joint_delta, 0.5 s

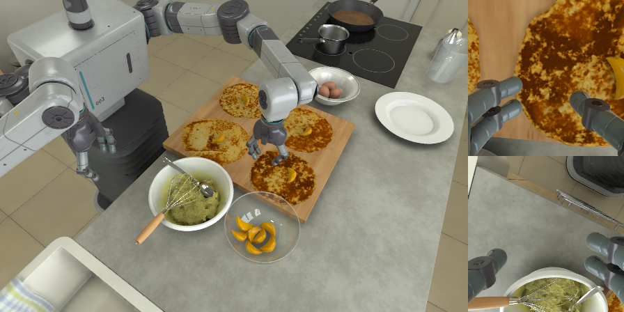R joints 101 69 -60 122 -74 115 119, 382 -267 193, 1 -1 -100, -47 88 -1, 69, tips 0 -44 144, 12 43 145, -12 43 145. L joints 112 13 -102 51 -75 91 40, 683 48 82, -2 0 -100, 100 5 -2, 42, tips 0 30 145, 12 -29 147, -12 -29 147. Torso joints 193. Camera 883 -449 761, -33 52 -79, 84 54 0

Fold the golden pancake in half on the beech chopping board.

R500500498499499500498499t500500500i500500500m500500500 L498497499495501500497501t500500500i500500500m500500500
